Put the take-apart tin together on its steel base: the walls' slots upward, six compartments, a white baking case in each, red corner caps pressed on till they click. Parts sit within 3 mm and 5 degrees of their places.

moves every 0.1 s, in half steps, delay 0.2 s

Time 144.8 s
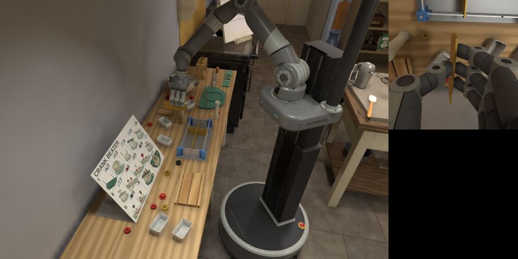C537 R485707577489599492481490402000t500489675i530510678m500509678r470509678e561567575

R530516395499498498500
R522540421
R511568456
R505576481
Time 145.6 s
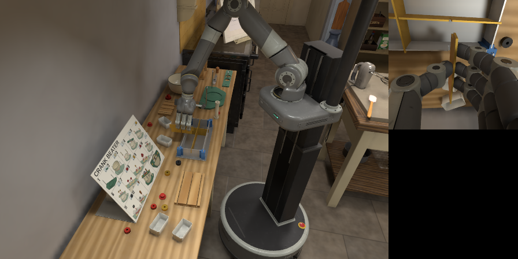C537 R492724548490599491483490402000t500489675i530510678m500509678r470509678e549571563

hold
R500500500
hold
R503500501
R516500500r500487494
R533500496498498501500
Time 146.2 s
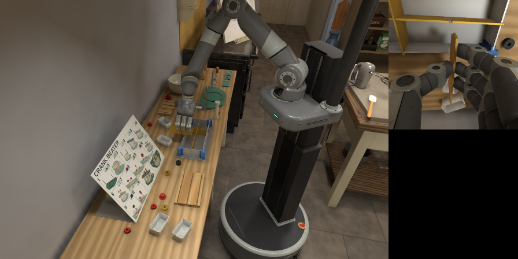C537 R492725548490599491483489402000t500489675i530510678m500509678r470509678e549571563

R550502493
R565504491498498501500
R565504488
R556506492497498499500
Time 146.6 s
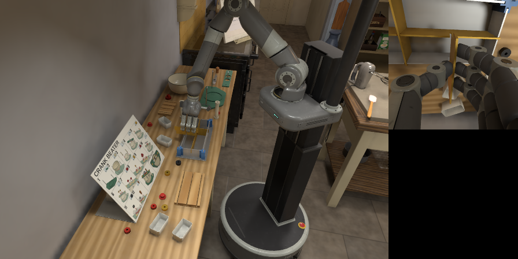C537 R503725547489599490484488402000t500489675i530510678m500509678r470509678e552567563

R535512495
R513516499
R502512499
hold
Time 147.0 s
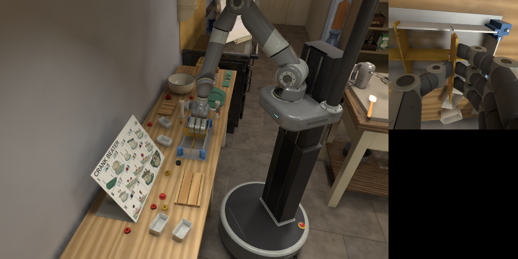C537 R511728546489599489485487402000t500489675i530510678m500509678r470509678e552567563

hold
hold
R499500498501500502500
R499502498
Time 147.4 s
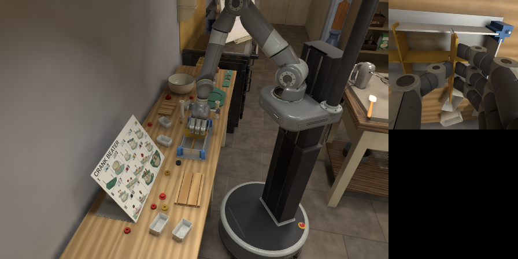C537 R511728546489599489485487402000t500489675i530510678m500509678r470509678e552567563

R500506500
R501510502
R501514502
R500518500
